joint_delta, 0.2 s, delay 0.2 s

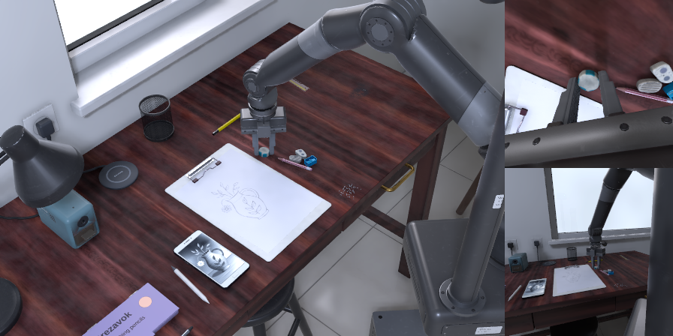R joints -52 49 1 87 0 44 52, 444 515 17, -1 0 -100, 0 -100 0, 28. Camera -859 551 1207, 72 0 -69, -4 -100 -4

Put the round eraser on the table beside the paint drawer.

R500494500500500506500491
